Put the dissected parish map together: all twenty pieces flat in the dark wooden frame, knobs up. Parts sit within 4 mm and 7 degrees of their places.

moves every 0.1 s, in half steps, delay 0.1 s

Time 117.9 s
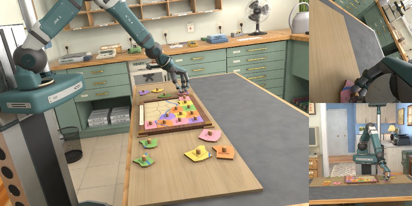C520 R524590528515597481580499560006t515536624i524556625m506558625e441471499

R500498498t501504499
R500480498m500498499
R500456496500502502500
R493438478502508502500
R486436459506516504500
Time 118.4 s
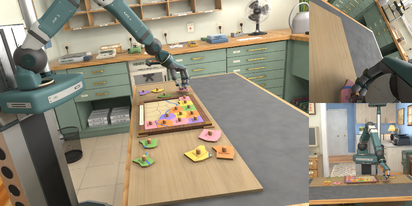C520 R524585527514597481581500559005t516538624i524558625m506558625e439469498

R479456443510526507500
R477478435514532507500
R479494437514534507500
R479500439516534507500
R481500441516534507500t499502500
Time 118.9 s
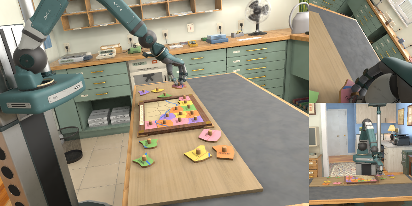C520 R518577513505599490593499537005t516538624i524558625m506558625e432461491

R481500443516534505500
R481498443516534503500
R479500441516534503500
R477502439516534501500
R477504437516534499500
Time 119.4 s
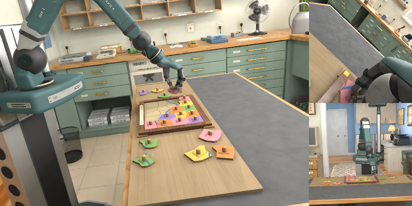C520 R513577499500600504600500506005t515537624i524557625m506558625e429457485

R477510435514532499500
R477516439512528499500
R486526459506518500500
R493532482
R500524494
